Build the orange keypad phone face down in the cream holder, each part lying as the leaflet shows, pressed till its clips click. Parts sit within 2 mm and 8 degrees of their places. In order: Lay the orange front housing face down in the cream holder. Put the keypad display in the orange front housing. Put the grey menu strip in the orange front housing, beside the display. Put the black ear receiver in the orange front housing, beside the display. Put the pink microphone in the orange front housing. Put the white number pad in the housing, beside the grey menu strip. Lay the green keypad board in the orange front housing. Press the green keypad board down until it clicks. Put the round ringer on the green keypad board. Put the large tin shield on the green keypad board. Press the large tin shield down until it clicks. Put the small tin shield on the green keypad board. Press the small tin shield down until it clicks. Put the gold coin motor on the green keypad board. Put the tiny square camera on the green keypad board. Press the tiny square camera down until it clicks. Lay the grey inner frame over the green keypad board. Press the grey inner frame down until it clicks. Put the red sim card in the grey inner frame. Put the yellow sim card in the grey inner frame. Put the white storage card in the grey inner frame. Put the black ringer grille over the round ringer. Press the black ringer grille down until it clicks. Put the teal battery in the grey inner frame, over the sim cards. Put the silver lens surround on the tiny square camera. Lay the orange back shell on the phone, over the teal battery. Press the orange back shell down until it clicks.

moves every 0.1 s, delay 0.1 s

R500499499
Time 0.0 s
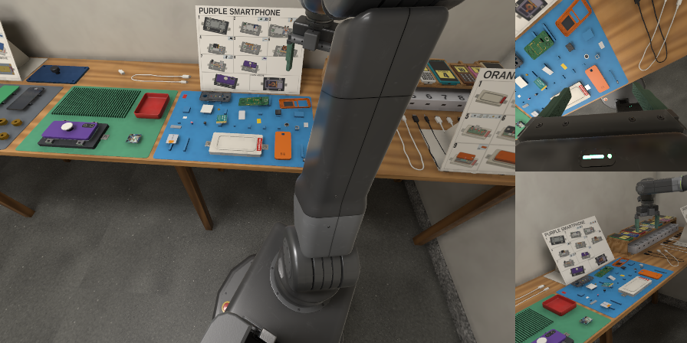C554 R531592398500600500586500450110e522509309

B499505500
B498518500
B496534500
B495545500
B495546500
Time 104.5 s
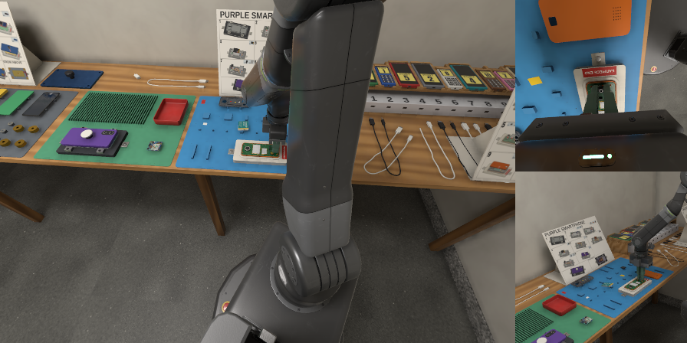C554 R511644376500600500492500400009e512513319

hold
hold
hold
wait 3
R500496499
R500494499
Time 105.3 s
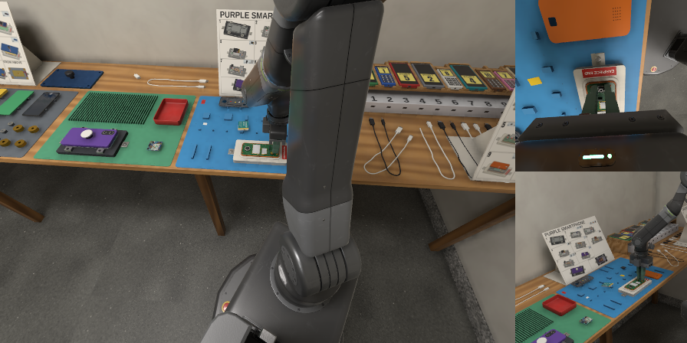C554 R511644376500600500491500400012e512512319

hold
R501498500
R501499500500500500489
hold
hold
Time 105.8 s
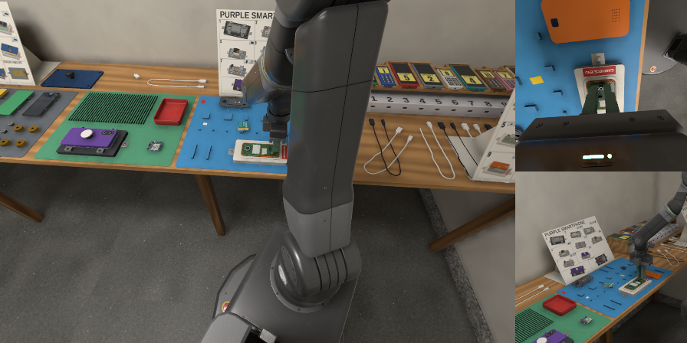C554 R511643376500600500491500400000e512512318

hold
hold
R500502499
R500505499
R501505500
R501505500
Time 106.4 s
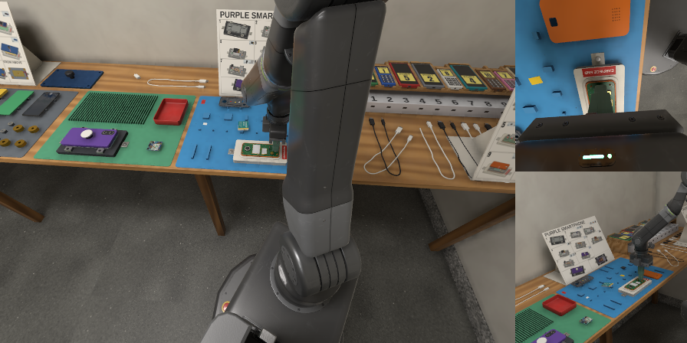C554 R511644376500600500492500400000e512512319

R501506499
R501507499
R501507499
hold
hold
R501501499
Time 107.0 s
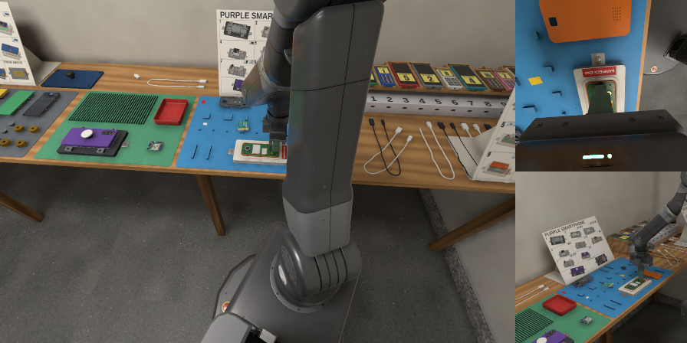C554 R511644376500600500492500400000e512513319

R500495501
R494490511
R487487522501500500540
R480489534500500500540
R476491543500500500540
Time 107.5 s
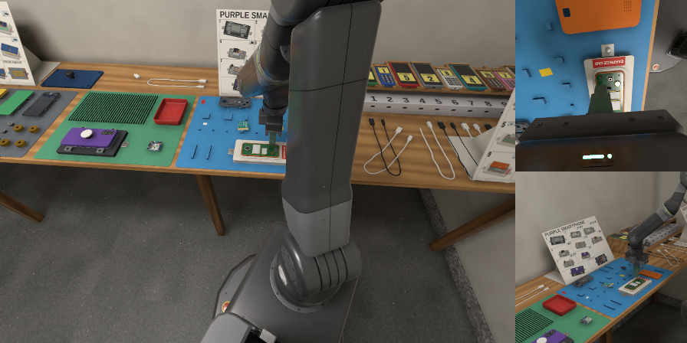C554 R505640385500600500491500400000e510514322

R474494548500500500540
R473496548501500500540
R473498548501500500532
R473499548
R473501548
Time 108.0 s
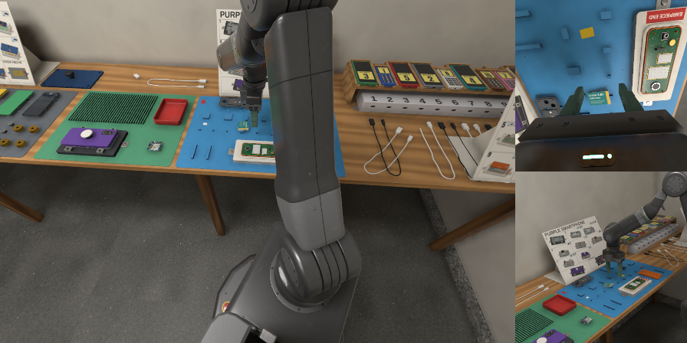C554 R491638411500600500491500400062e502523338

R473503547
R473505547
R474507546
R478509539
R483510529
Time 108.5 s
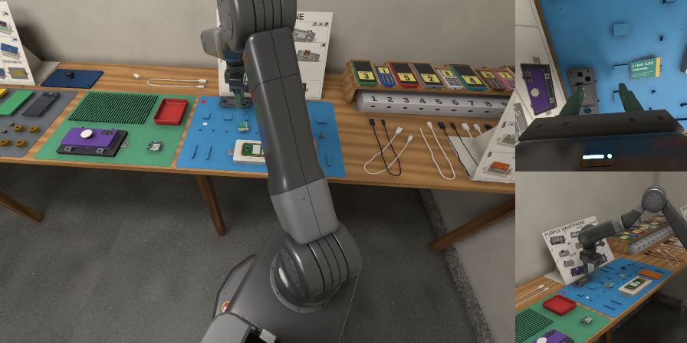C554 R477642435500600500491500400062e494540355

R489508519
R494507512
R497504506
R499502502
hold
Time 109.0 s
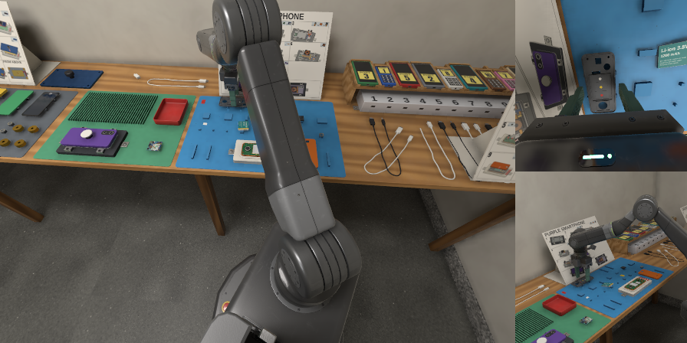C554 R474645442500600500491500400062e491546360

hold
hold
hold
R500499498
R500498498
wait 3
R500505499
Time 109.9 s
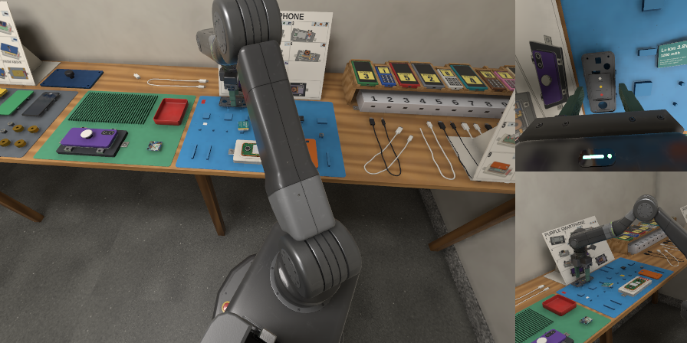C554 R474645442500600501491501400062e491546360

R500510499
R500509499
hold
hold
R500499499500500500491
hold
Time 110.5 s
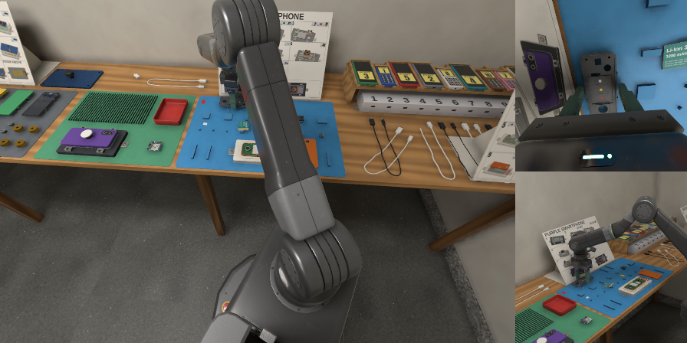C554 R474648442500600501491501400062e491547361

hold
hold
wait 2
R501492498
R501486497
R505483488
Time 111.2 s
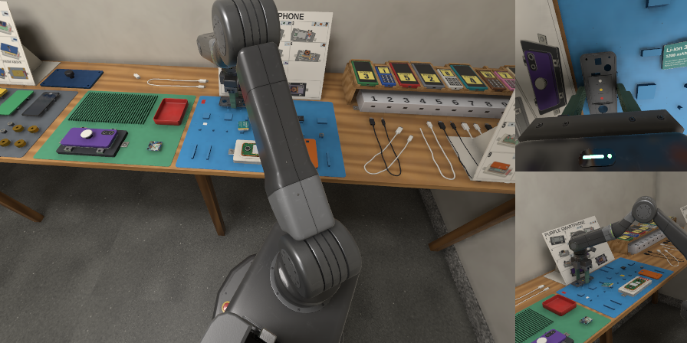C554 R474646442500600500491500400056e491546360

R509485477
R513486465
R516489456
R518491452
R519493451
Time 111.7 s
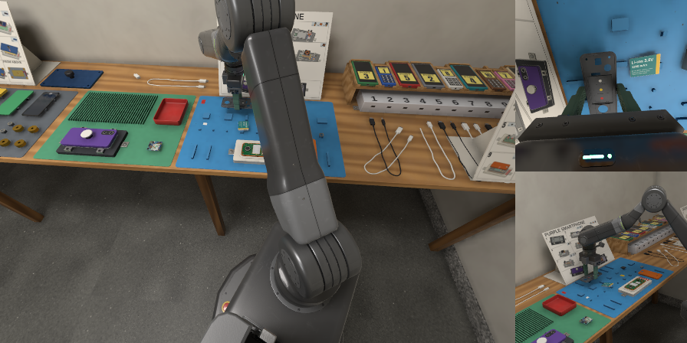C554 R480640426500600501491501400056e496531346

R519496451
R518497451
R518499452
R519500452
R519502451
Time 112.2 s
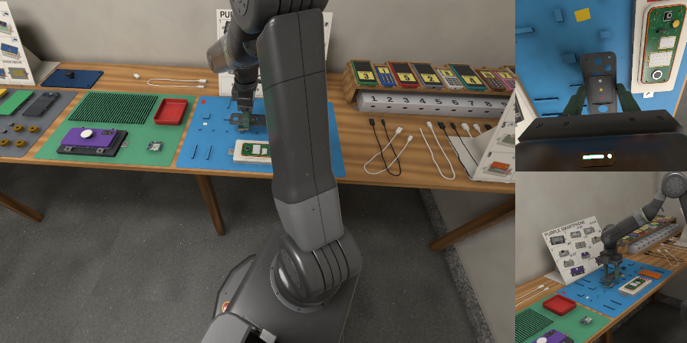C554 R489639400500600501491501400056e503518329

R518503453
R515504460
R512505469
R509505478
R506504486499500500500
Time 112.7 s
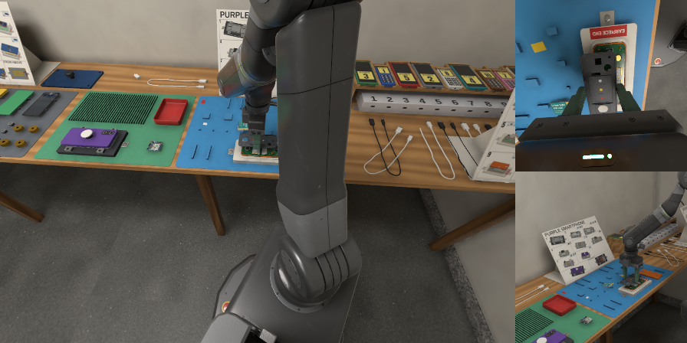C554 R497641380500600501492501400056e507513318

R504503492
R502502496
hold
hold
hold
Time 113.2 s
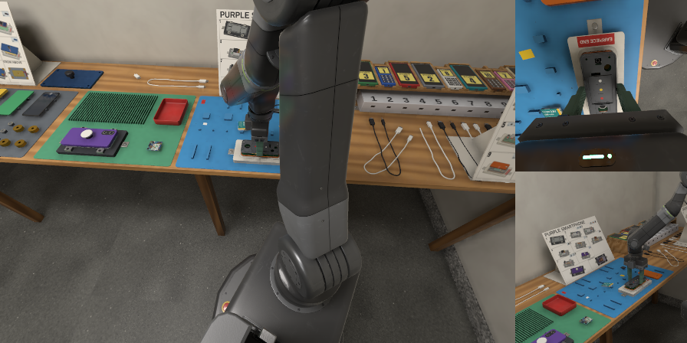C554 R498642377500600500492500400056e508513318

hold
hold
R501500500
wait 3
R501504499
R501507499501500500500
R501506500
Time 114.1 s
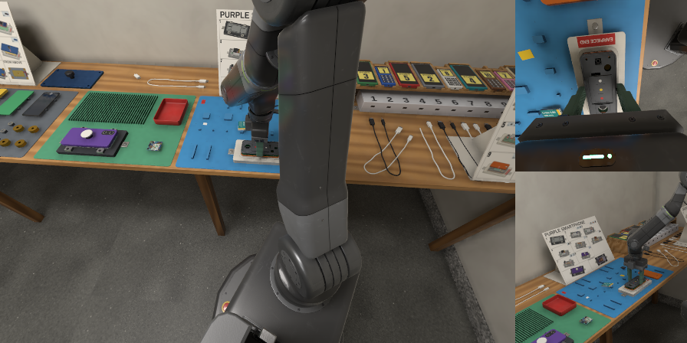C554 R498644377500600500492500400056e507513319

R500503500
hold
hold
R501500499500500500505
hold
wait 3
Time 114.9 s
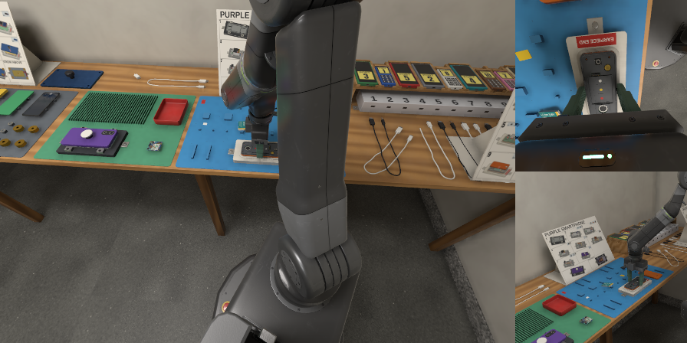C554 R498645377500600501492501400061e507514320

hold
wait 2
R500495500
R500491500
R501492499
hold
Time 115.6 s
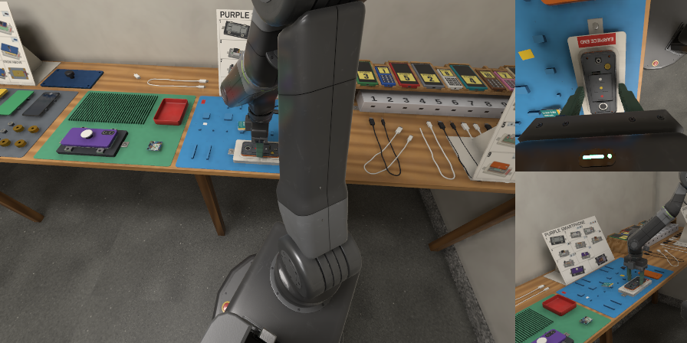C554 R498643377500600501492501400061e507513318

R501499499499500500500
R500500500499500500473
hold
R501500499
hold
